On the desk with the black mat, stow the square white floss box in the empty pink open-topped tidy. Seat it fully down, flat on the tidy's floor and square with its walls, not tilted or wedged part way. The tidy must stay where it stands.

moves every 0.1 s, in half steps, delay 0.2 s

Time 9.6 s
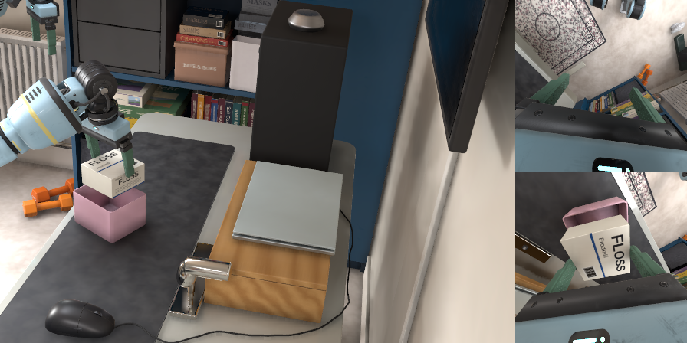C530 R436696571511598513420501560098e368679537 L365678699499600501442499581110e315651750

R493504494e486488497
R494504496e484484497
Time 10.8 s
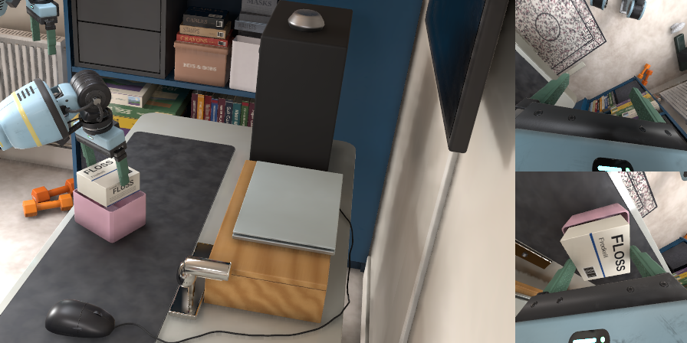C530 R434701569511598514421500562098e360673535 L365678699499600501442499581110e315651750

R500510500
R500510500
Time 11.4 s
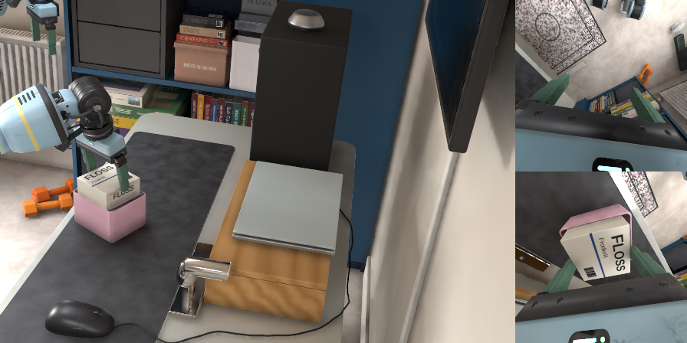C530 R434705569511598514421500562098e359674535 L365678699499600501442499581110e315651750

R500510500
R500510500
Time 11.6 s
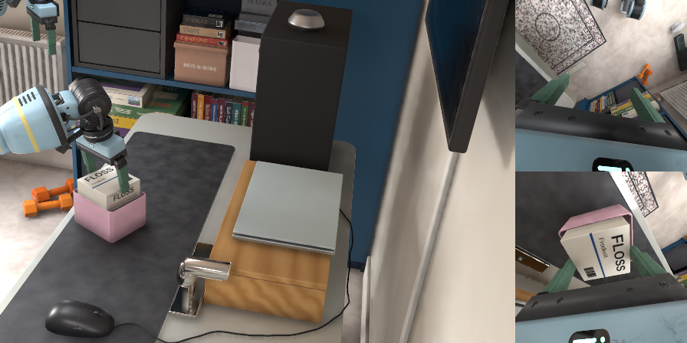C530 R434706569511598514421500562098e359674534 L365678699499600501442499581110e315651750

R500510500
R498510501
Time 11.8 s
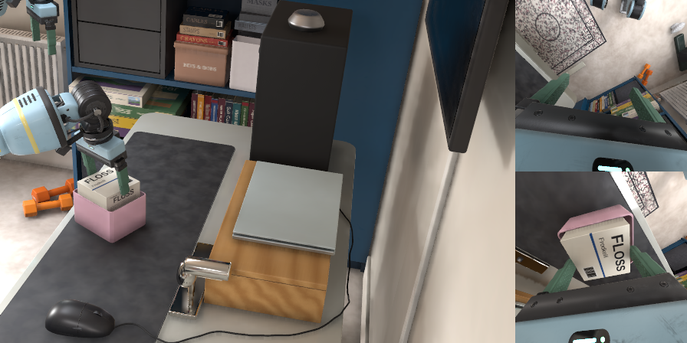C530 R434707569511598514421500562098e358674534 L365678699499600501442499581110e315651750

R498510501
R500510500
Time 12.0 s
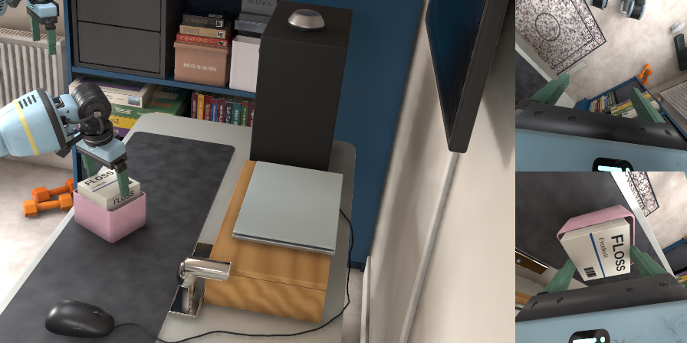C530 R434708569511598514421500562098e358674534 L365678699499600501442499581110e315651750

R502510499
R500510500
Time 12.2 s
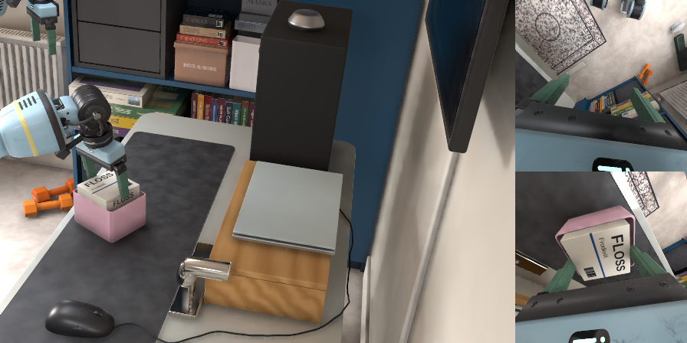C530 R434710569511598514421500562098e358674534 L365678699499600501442499581110e315651750

R500510500
R500510500
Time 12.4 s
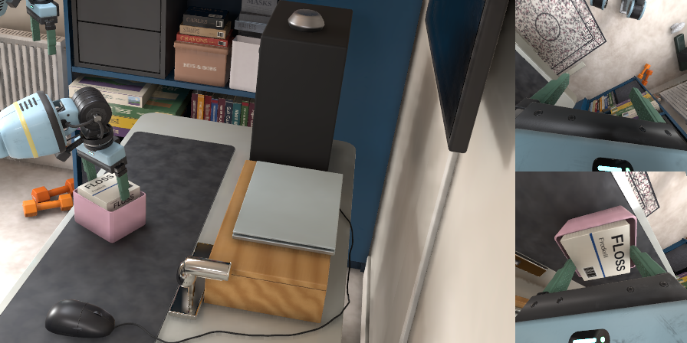C530 R434711569511598514421500562098e358675534 L365678699499600501442499581110e315651750

R500510500
R500510500
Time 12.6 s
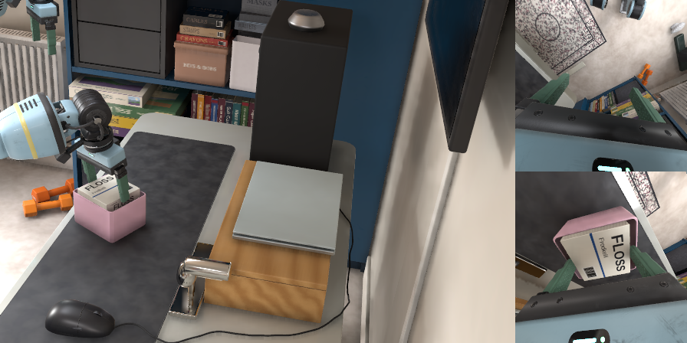C530 R434712569511598514421500562098e357675534 L365678699499600501442499581110e315651750

R500510500
R500510500
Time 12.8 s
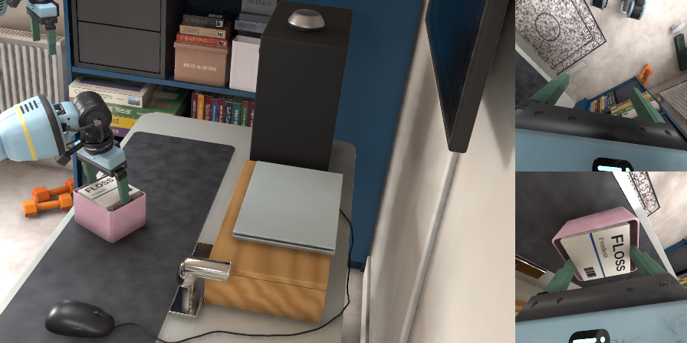C530 R434713569511598514421500562098e357675534 L365678699499600501442499581110e315651750

R500510500
R500510500
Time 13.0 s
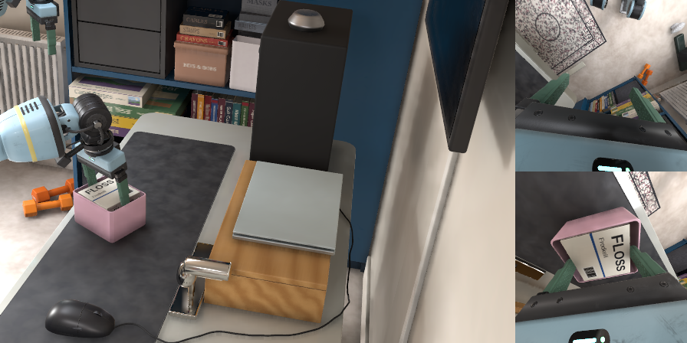C530 R434714569511598514421500562098e357675534 L365678699499600501442499581110e315651750

R500510500
R500510500
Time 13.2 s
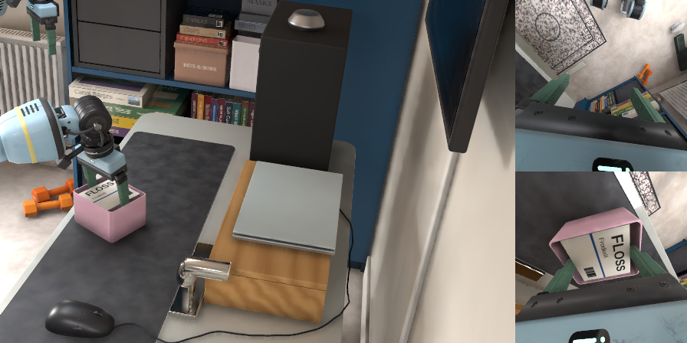C530 R434716569511598514421500562098e357675533 L365678699499600501442499581110e315651750

R500510500
R500510500
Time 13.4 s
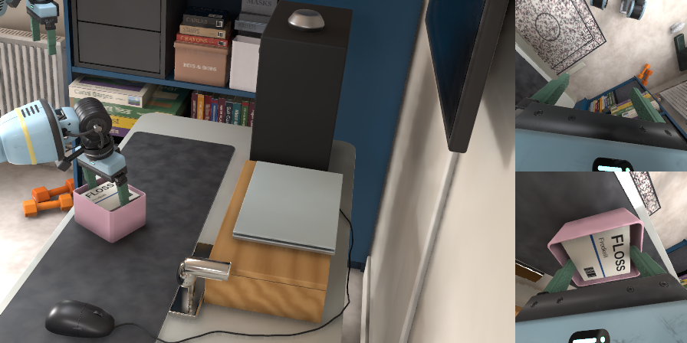C530 R434717569511598514421500562098e357675533 L365678699499600501442499581110e315651750

R500508500
hold
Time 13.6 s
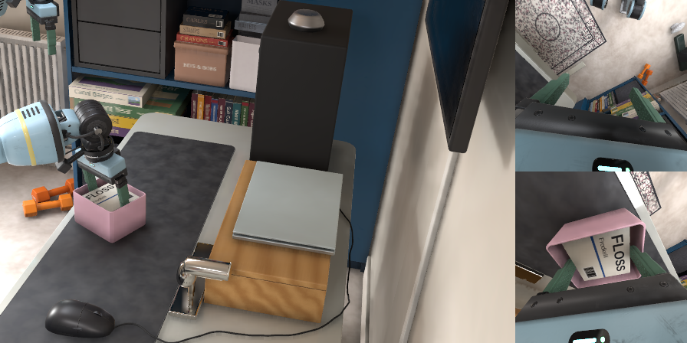C530 R434718569511598514421500562098e357675533 L365678699499600501442499581110e315651750

hold
hold
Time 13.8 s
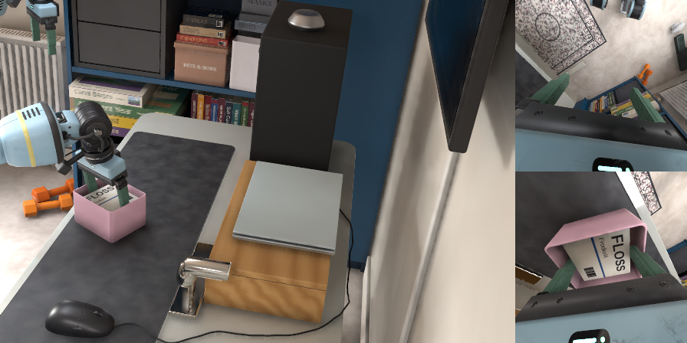C530 R434719569511598514421500562098e356675533 L365678699499600501442499581110e315651750

R500500500500500500510
R500500500500500500504
hold
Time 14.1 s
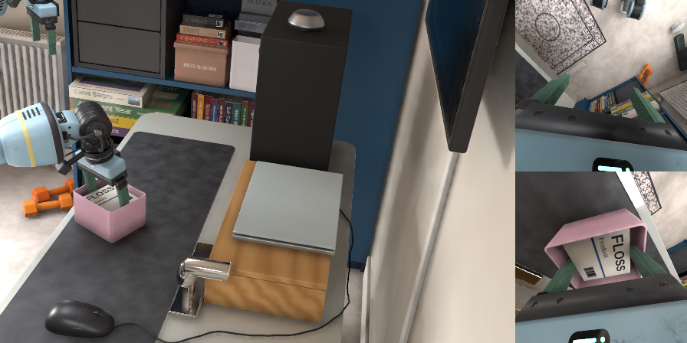C530 R434719569511598514421500562098e356675533 L365678699499600501442499581110e315651750

hold
hold
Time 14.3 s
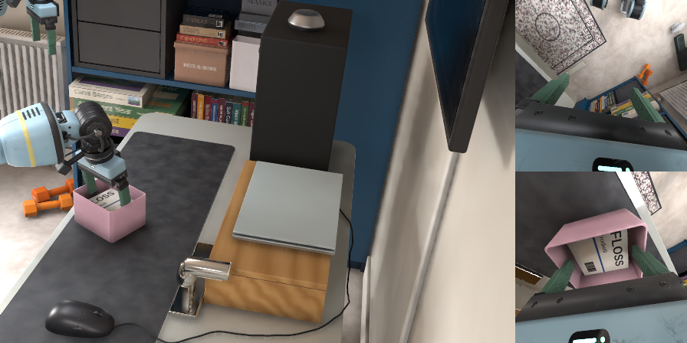C530 R434718569511598514421500562102e356675533 L365678699499600501442499581110e315651750

hold
R500496500500500500493
R500490500
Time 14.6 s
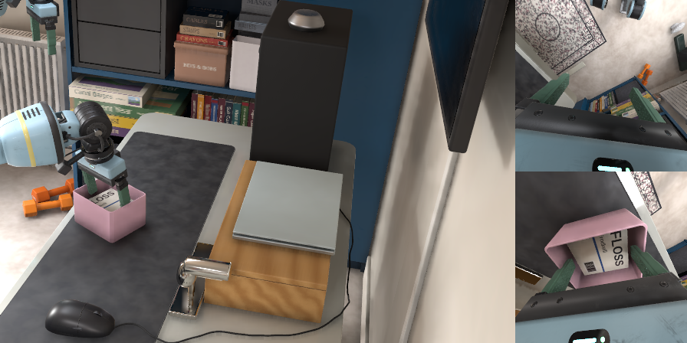C530 R434719569511598514421500562102e356675533 L365678699499600501442499581110e315651750

R500482500
R500474500
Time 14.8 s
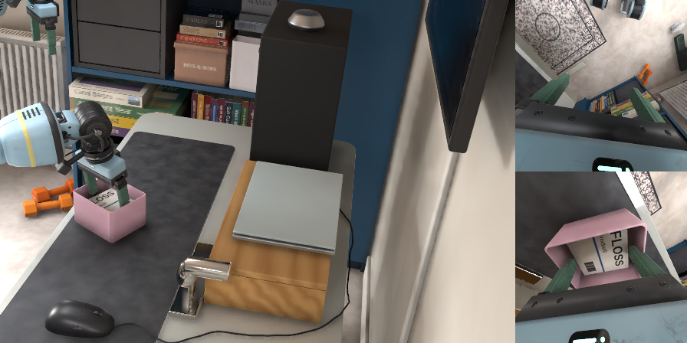C530 R434718569511598514421500562095e356675533 L365678699499600501442499581110e315651750

R500460500
R500446500
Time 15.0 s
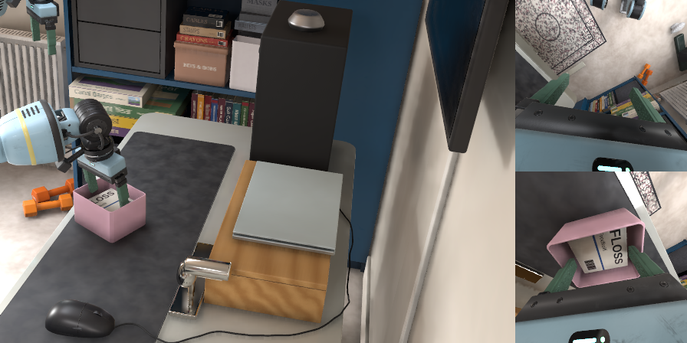C530 R434716569511598514421500562095e357675534 L365678699499600501442499581110e315651750

R498436501
R497430499500500500515
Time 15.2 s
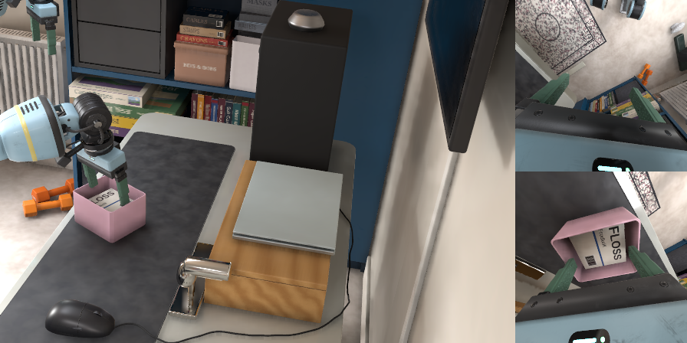C530 R434710569511598514421500562095e358674534 L365678699499600501442499581110e315651750

R494432496e506474511
R492442495e492454514
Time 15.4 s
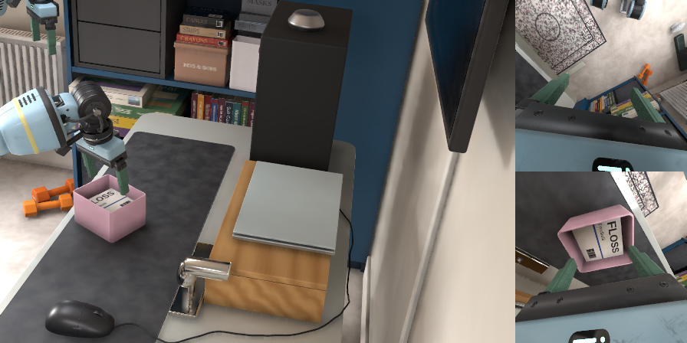C530 R434705569511598514421500562095e359674535 L365678699499600501442499581110e315651750

R492458495e488456513
R494474496e491470510
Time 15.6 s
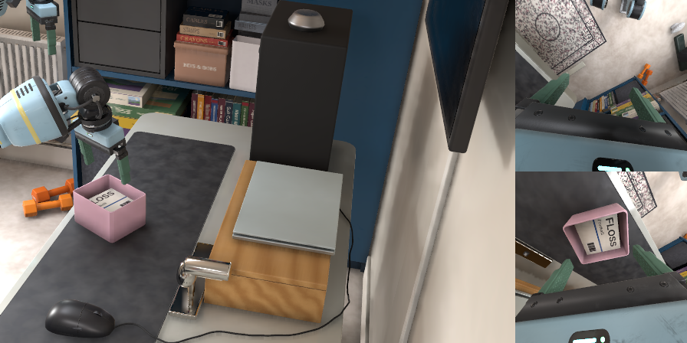C530 R433696568511598514421500562110e359668536 L365678699499600501442499581110e315651750

R497488499e495484504
R498496501
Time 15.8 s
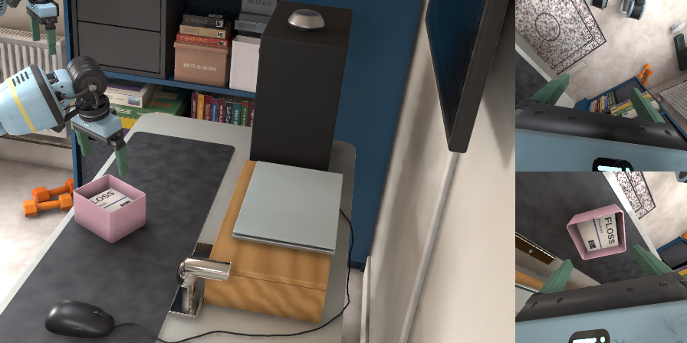C530 R432692567511598514421500562110e357665538 L365678699499600501442499581110e315651750

hold
hold
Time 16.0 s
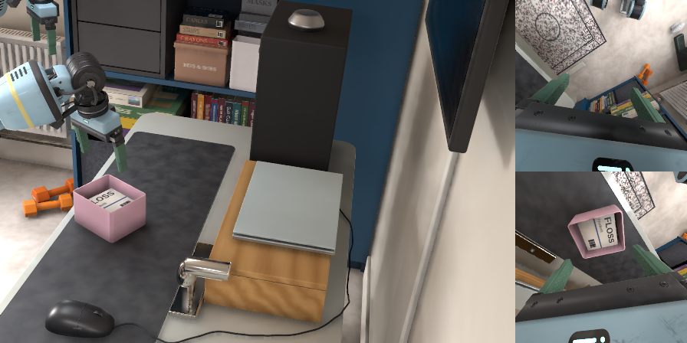C530 R432691567511598514421500562110e357664538 L365678699499600501442499581110e315651750

hold
hold
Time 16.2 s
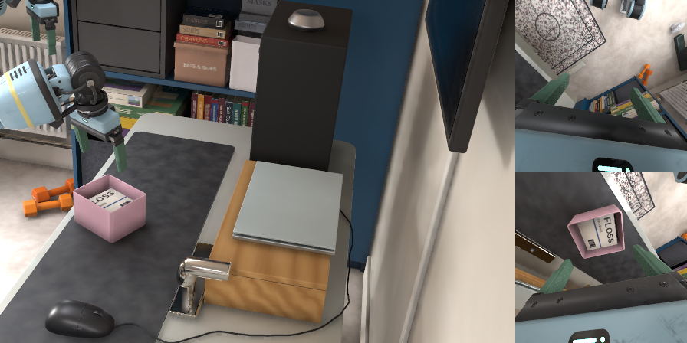C530 R432691567511598514421500562110e357664538 L365678699499600501442499581110e315651750

hold
hold
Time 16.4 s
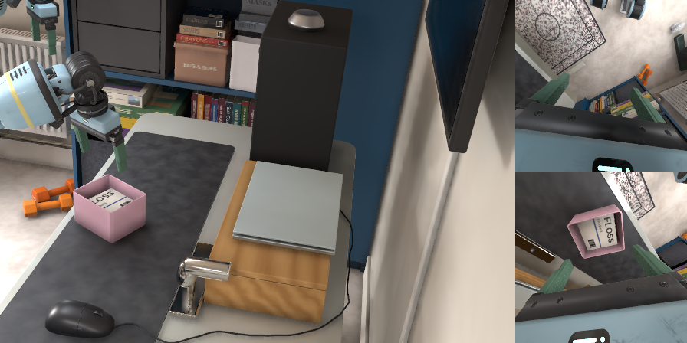C530 R432691567511598514421500562110e357664538 L365678699499600501442499581110e315651750

hold
hold
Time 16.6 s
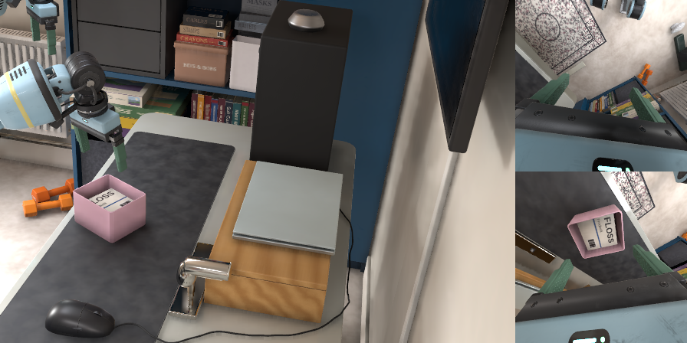C530 R432691567511598514421500562110e357664538 L365678699499600501442499581110e315651750

hold
hold
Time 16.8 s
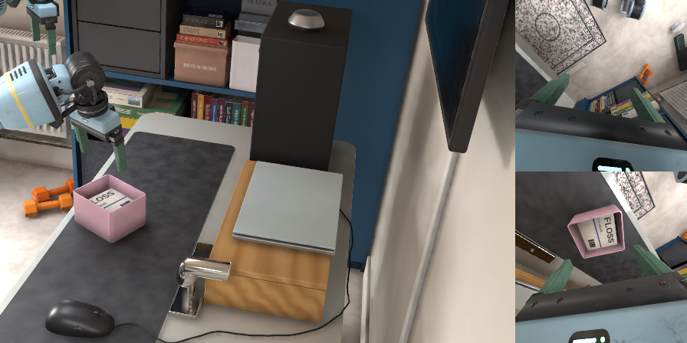C530 R432691567511598514421500562110e357664538 L365678699499600501442499581110e315651750

done
